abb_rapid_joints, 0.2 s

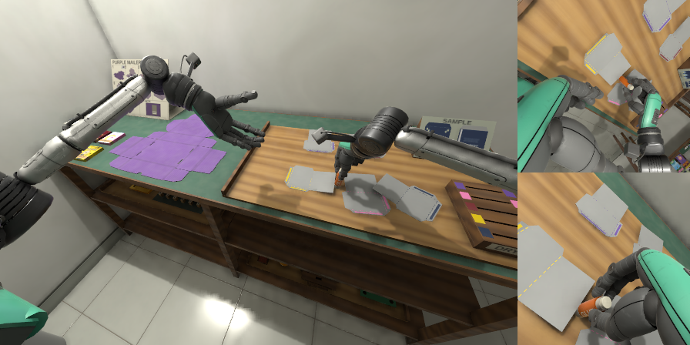R joints 91 31 -81 92 49 -71 58, 630 -52 828, 0 0 -100, 99 11 0, 12, tips 15 32 124, 23 59 125, 6 60 125, -10 40 61, -21 39 55. L joints 76 62 -47 93 121 -74 109, 565 168 1010, 1 -100 0, -25 0 97, 96, tips 15 12 123, 21 -106 124, 4 -106 125, -13 -107 122, -28 -104 102. Torso joints 159. Base. Head 18 29. Camera 190 28 1204, 69 27 -67, 30 -95 -7
T_ROB_R: MoveAbsJ [91.4,31.1,-81.4,91.9,48.8,-71.3,58.1], vmax, fine, tool0;
T_ROB_R: g_MoveTo 12.3;
T_ROB_R: Set_thumb [15.5,32.1,124.4];
T_ROB_R: Set_index [23.4,59.0,124.9];
T_ROB_R: Set_middle [5.8,59.9,125.4];
T_ROB_R: Set_ring [-9.6,40.0,60.9];
T_ROB_R: Set_little [-20.5,39.2,54.6];
T_ROB_L: MoveAbsJ [76.0,61.7,-47.4,93.4,120.9,-74.1,108.9], vmax, fine, tool0;
T_ROB_L: g_MoveTo 96.0;
T_ROB_L: Set_thumb [15.1,12.0,123.1];
T_ROB_L: Set_index [21.1,-105.7,124.2];
T_ROB_L: Set_middle [4.0,-106.2,125.3];
T_ROB_L: Set_ring [-12.5,-106.9,121.6];
T_ROB_L: Set_little [-28.1,-104.4,102.2];
Set_torso [158.6];
Set_base [0.0,0.0,0.0];
Set_head [18.1,29.3];

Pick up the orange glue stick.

T_ROB_R: MoveAbsJ [92.0,31.1,-80.8,92.1,49.5,-72.0,57.7], vmax, fine, tool0;
T_ROB_R: g_MoveTo 0.0;
T_ROB_R: Set_thumb [16.0,42.7,121.6];
T_ROB_R: Set_index [23.0,55.1,123.8];
T_ROB_R: Set_middle [6.5,54.8,122.7];
T_ROB_R: Set_ring [-9.7,40.0,58.4];
T_ROB_R: Set_little [-20.6,39.2,53.1];
T_ROB_L: MoveAbsJ [76.2,61.3,-47.5,93.8,120.5,-73.7,109.7], vmax, fine, tool0;
T_ROB_L: g_MoveTo 86.3;
T_ROB_L: Set_thumb [15.1,1.0,124.1];
T_ROB_L: Set_index [21.1,-94.7,125.2];
T_ROB_L: Set_middle [4.0,-95.2,125.3];
T_ROB_L: Set_ring [-12.5,-95.9,121.6];
T_ROB_L: Set_little [-28.1,-96.4,106.2];
Set_base [0.0,0.1,0.0];
